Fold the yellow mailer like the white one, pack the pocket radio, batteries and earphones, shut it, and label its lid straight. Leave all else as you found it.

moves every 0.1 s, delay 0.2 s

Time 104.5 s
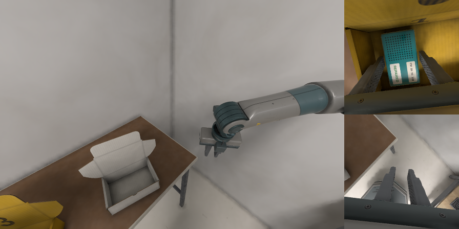C538 R543621341504597526599500486028e624540326 L355673267496599515596500527081e344561186

L501458499e505481488
L501446500e509485481
Re500499500 L502439500499500500500e511487479
L503434500498499500500e510488483
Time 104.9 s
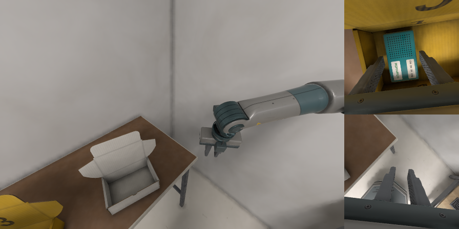C538 R543621341504597526599500486028e624540325 L355662267496599515596500527081e346555182

L505430500496498499500e506488490
L507426501495497498500e503489496
L508424502494496497500e499491502
L508423502494496497500e496494508
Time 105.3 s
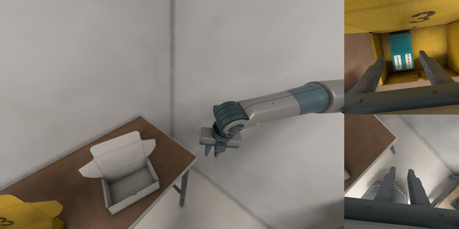C538 R543621341504597526599500486028e624540326 L356643267496599513596500528081e348551178

L509423502493496497500e491496516
L510423506494498497500e488496522
L513426513497500497500e484498530
L519432524500505496500
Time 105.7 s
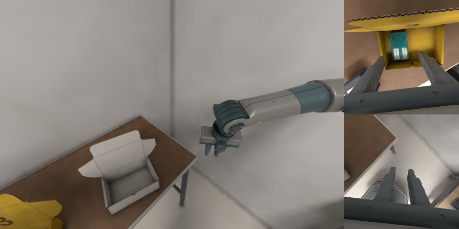C538 R543621341504597526599500486028e624540326 L358616268499600505594499533081e347550181

L525437536505510495500
L530450548509515494500
L532464558512518494500
L532483564513519494500
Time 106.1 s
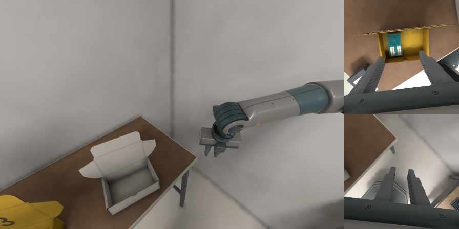C538 R543622341504597526599500486028e624540326 L364598276503600507596495527081e341550193

L529503567512518495500
L524521566510515496500
L520535564508512497500e490506548
L516542561507510497500e492508546
